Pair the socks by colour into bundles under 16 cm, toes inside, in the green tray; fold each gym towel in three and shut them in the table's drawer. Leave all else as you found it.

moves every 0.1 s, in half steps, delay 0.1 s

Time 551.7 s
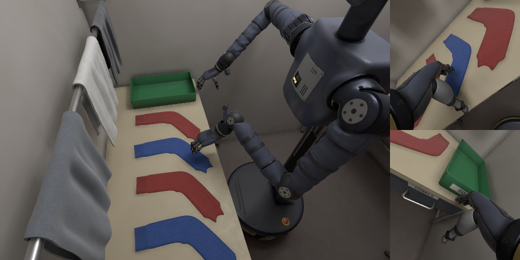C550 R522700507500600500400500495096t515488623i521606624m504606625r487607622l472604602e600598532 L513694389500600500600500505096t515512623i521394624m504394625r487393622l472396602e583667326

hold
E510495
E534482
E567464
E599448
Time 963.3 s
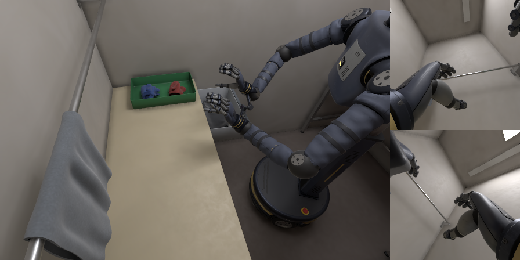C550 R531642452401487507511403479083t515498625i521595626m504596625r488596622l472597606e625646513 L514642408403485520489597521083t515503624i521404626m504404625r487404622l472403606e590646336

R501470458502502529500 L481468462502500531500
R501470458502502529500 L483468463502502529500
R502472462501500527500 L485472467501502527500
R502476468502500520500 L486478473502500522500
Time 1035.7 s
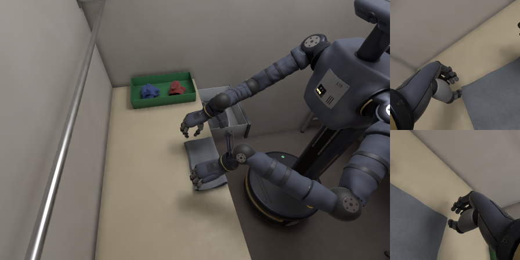C550 R496684399485599503403486481023t515528624i521566626m504566625r487567622l473569610e573666464 L507683345485599508597513519023t515472624i521434625m504434625r488434621l472432609e607646304

hold
R506498499500500502500t500495500i500504500m500504500r501504500l500504500 L506498501500500502500t500505500i500496500m500495500r500495500l500495500
R512496502499500504500t500487500i500513500m500513500r501511500l500513500 L511496504499500504500t500513500i500487500m500487500r500489500l500487500
R524496504497500507500t500479500i500520500m500520500r500518500l500520499 L523496508499500508500t500520500i500480500m500481500r500482500l499480500
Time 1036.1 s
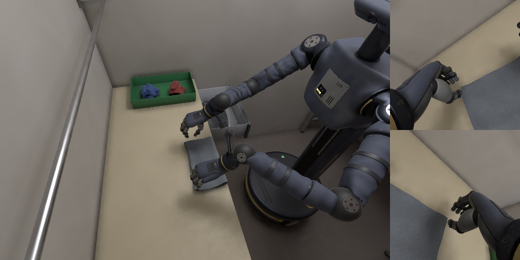C550 R497683399485599503403486481025t515527624i521567626m504567625r487568622l473570610e573667464 L507683345485599508597514519025t515473624i521433625m504433625r488433622l472431609e608647303

R534494504496498511500t500476500i500524500m500524500r500523500l500519498 L532494512498500512500t500524500i500476500m500477500r500477500l500481498e524504480
R543494508497498514500r500518499l500512498 L542494516497500514500m500483500l501488498
R547494509495500515500r500510499 L546494517497500516500r500490500
R550496507495500517500t500497500l500504498 L547496519497500518500r500496500l500497499
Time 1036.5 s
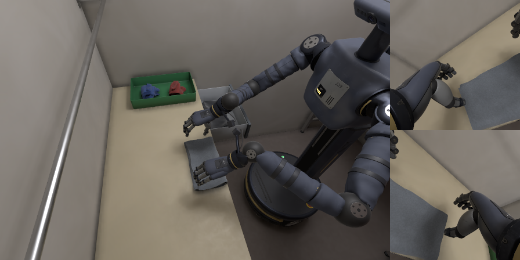C550 R503682400477597500405477481077t515501625i521593626m504593625r488593622l472593608e577672469 L514682348476597506596522519076t515499625i521407626m504408626r487408622l472408608e613648300

R549498509494500519500 L547496519496500520500l500497499
R551498510494500519500 L547498519496500522500
R551500510494500521500e536526537 L550500518496500524500
R548504507493500525500l499503499 L548504515495500526500
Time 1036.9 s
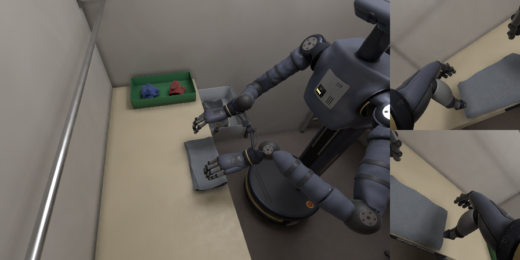C550 R514681402463593496409463482082t515498624i521595626m504595625r488596621l473594607e585680476 L524681352462592503591537518082t515502624i521405625m504405626r487404622l472403606e621653296

R545510509495500528500 L544510512495500528500
R539522507495500528500 L537522509495500526500e542526496
R531534506495498526500 L531536506494500523500
R524544504496498522500 L526544505494500521500
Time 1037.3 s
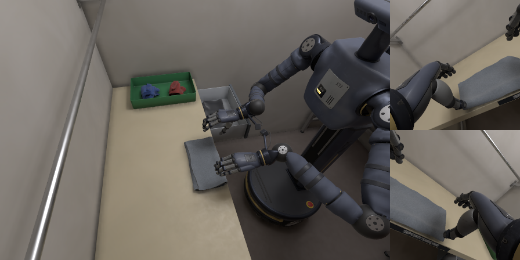C550 R523683404444583492419444485082t515498625i521595626m504595625r488596621l472596607e594686484 L533683354444583500582555517082t515502624i521405625m504405626r487404622l472403606e631658295

R520550504496500520500 L519548506496500520500
R516550503496500520500 L514548503496500520500
R512550502497500518500e530510514 L512550502496500520500
R504550501497500516500e519506508 L504550501497500516500
